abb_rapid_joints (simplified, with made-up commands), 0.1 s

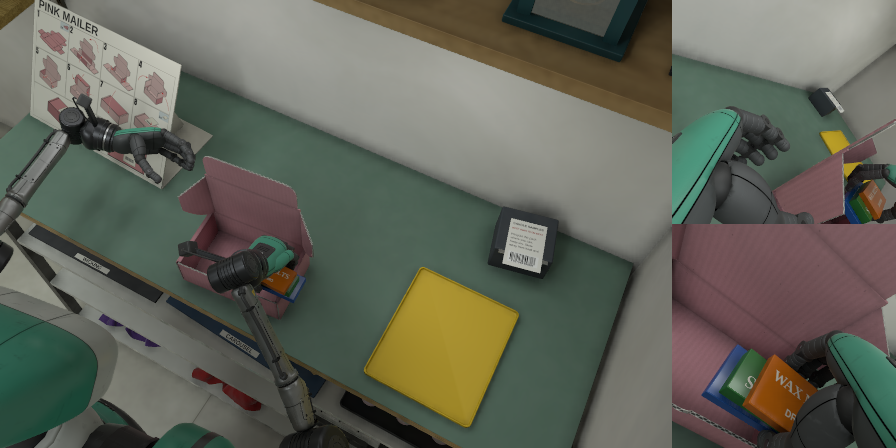R joints 39 20 -38 119 12 -101 43, 491 -73 112, 1 0 -100, 100 0 1, 49, tips 15 14 124, 21 78 125, 4 78 125, -12 78 122, -28 74 109. L joints 60 34 -32 48 122 -81 2, 601 189 173, -43 -88 -20, -90 41 12, 62, tips 15 -8 125, 21 -86 126, 4 -85 125, -12 -86 121, -27 -88 109. Torso joints 240. Base. Camera 2 -426 1208, 50 21 -84, 40 -91 1
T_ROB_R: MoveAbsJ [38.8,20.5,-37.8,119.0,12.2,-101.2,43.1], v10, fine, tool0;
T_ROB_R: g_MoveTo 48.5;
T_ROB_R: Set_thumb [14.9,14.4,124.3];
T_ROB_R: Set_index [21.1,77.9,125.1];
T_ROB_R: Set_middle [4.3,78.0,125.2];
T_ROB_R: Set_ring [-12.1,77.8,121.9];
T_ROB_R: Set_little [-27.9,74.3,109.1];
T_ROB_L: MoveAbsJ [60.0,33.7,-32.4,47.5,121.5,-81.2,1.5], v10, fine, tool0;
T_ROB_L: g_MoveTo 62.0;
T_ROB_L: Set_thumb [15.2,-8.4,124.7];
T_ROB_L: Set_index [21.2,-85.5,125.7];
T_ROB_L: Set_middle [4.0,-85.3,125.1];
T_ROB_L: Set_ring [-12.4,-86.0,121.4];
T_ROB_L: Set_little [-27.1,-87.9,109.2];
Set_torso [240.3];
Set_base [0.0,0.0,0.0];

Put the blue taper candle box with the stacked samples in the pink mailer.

T_ROB_R: MoveAbsJ [41.5,15.1,-41.7,114.6,9.1,-101.8,45.0], v300, fine, tool0;
T_ROB_R: g_MoveTo 33.8;
T_ROB_R: Set_thumb [14.4,28.5,122.3];
T_ROB_R: Set_index [20.9,69.9,124.2];
T_ROB_R: Set_middle [4.4,72.8,124.8];
T_ROB_R: Set_ring [-11.7,75.0,121.7];
T_ROB_R: Set_little [-27.8,74.9,109.0];
T_ROB_L: MoveAbsJ [59.9,33.8,-32.4,47.6,121.6,-81.1,1.5], v10, fine, tool0;
T_ROB_L: g_MoveTo 62.3;
T_ROB_L: Set_thumb [15.3,-8.1,124.8];
T_ROB_L: Set_index [21.3,-84.7,125.9];
T_ROB_L: Set_middle [4.0,-86.1,125.3];
T_ROB_L: Set_ring [-12.4,-85.8,121.4];
T_ROB_L: Set_little [-27.2,-87.9,109.2];
Set_base [0.0,-0.1,0.0];
